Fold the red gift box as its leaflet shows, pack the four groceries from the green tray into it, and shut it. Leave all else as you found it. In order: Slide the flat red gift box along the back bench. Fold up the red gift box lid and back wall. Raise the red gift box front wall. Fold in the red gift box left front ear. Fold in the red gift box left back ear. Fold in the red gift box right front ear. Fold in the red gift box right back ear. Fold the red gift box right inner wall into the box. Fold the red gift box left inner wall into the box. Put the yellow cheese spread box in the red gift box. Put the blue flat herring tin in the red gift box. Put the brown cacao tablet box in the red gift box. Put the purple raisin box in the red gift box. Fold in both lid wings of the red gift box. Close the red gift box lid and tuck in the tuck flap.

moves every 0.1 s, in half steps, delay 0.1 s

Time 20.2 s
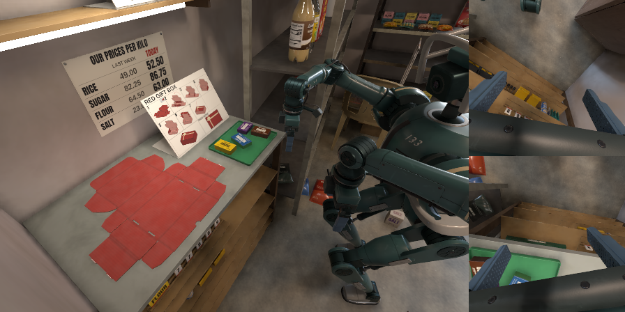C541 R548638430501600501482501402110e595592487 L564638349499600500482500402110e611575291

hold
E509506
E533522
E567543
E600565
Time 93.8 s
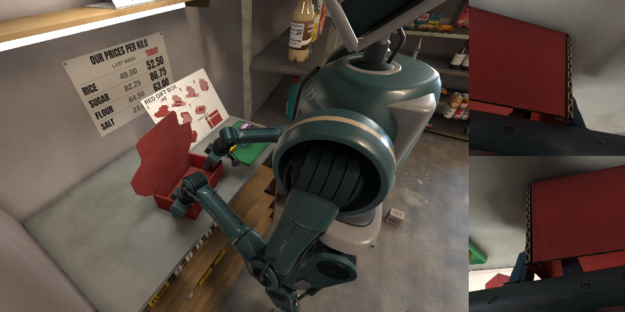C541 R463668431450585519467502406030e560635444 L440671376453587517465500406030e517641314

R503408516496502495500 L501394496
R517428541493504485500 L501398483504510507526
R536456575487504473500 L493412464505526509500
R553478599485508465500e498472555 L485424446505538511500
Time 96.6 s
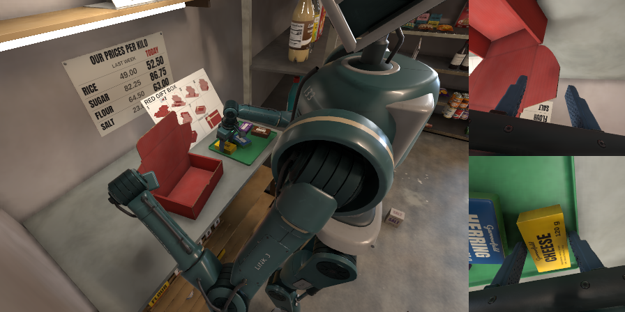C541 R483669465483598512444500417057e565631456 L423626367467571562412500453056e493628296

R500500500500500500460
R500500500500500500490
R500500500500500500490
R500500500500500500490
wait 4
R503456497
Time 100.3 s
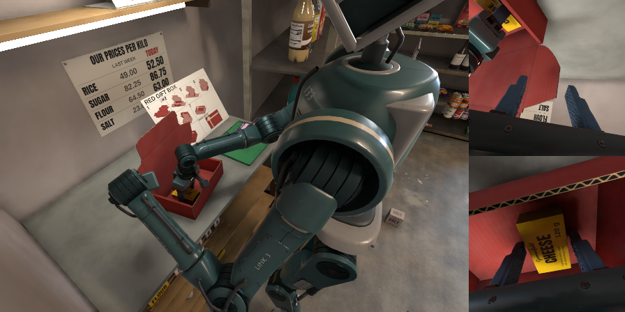C541 R447670394481598508462500407064e526614420 L423626367467571562412500453056e493628296

R500492500
R500452500
R501412502
R507400515
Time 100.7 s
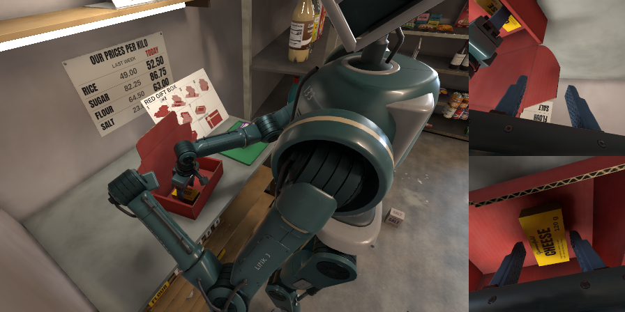C541 R447664394481598508462500407064e526614420 L423626367467571562412500453056e493628296

R515416535
R532448572499502498500e518514566
R547476605499504498500e537528587
R557492625500506500500e554534592
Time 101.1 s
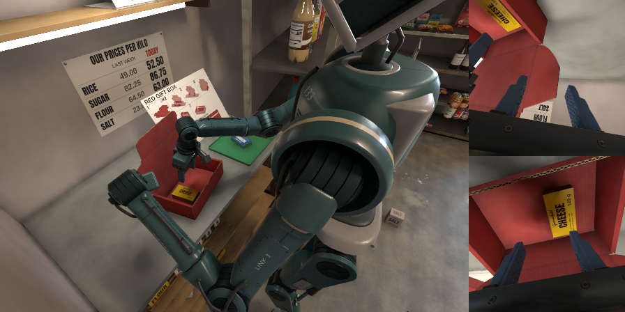C541 R451649404481598508462500408064e526614429 L423626367467571563412501453056e493628296

R560496626500506500500e561530588
R562496625
R562498625501504498500
R561498624502506499500
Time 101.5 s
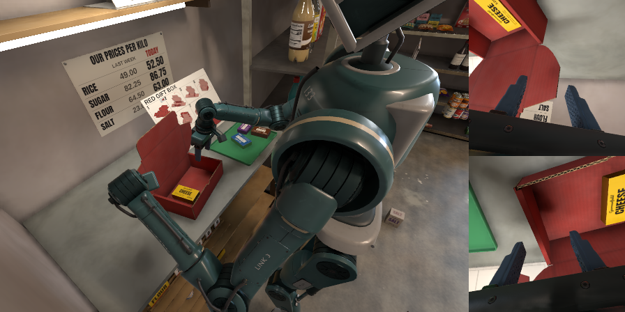C541 R464647430481598508459500409064e539620447 L423626367467571563412500453056e493628296

R564498620500510500512
R570500612500516500500
R579504601499524498500
R590510589501534498500
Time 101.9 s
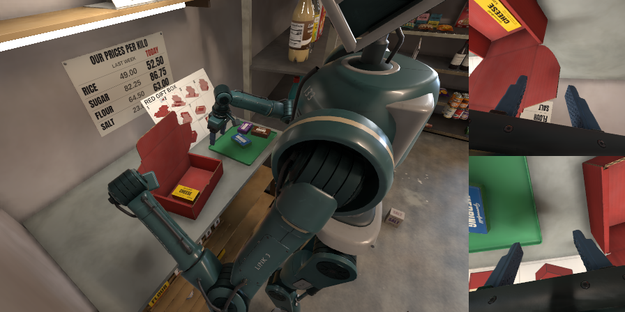C541 R478647454481598510451500413076e554622461 L423626367467571563412500453056e493628296

R600514580502540499500
R606518572500546500500
R601518563500546500500e596506519
R567512540502530499500
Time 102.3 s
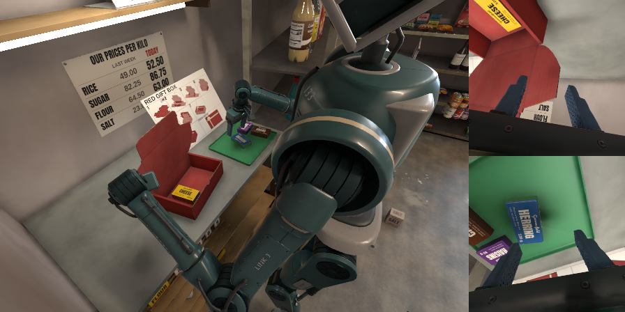C541 R496650469485598514431500428076e573625468 L423626367467571563412500453056e493628296

hold
R501500502499502498500
hold
hold
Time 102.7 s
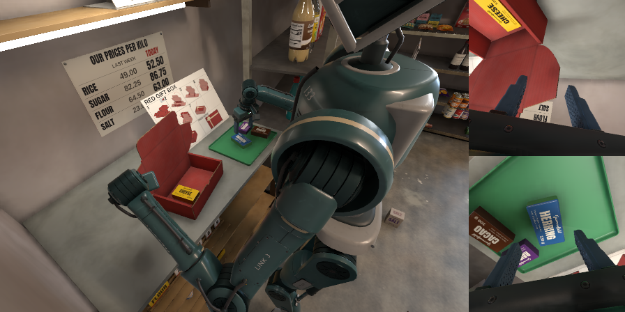C541 R504651474487598517421500438076e581625469 L423626367467571562412500453056e493628296

R495534504500500500503
R490564509
R489574512 L500500500
R491562511
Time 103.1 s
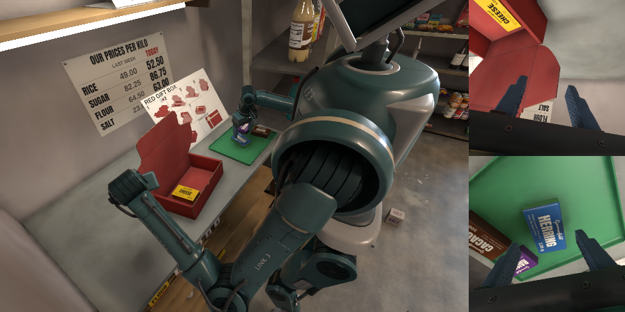C541 R503660475488598516421500438079e582626468 L423626367467571562412500453056e493628296

R492554509
R494548506
R495528504
R499510502
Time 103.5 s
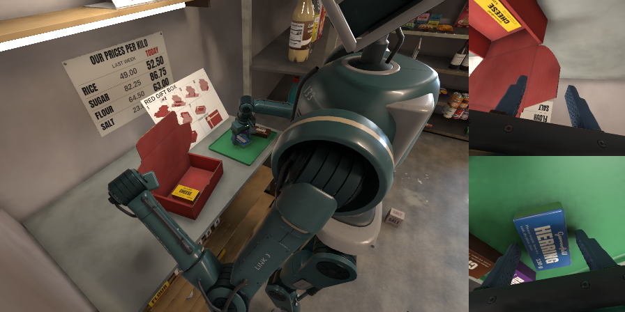C541 R501670477488598516421500438079e582628466 L423626367467571562412500453056e493628296

hold
R500500500500500500460
R500498500500500500460
R500498500500500500460
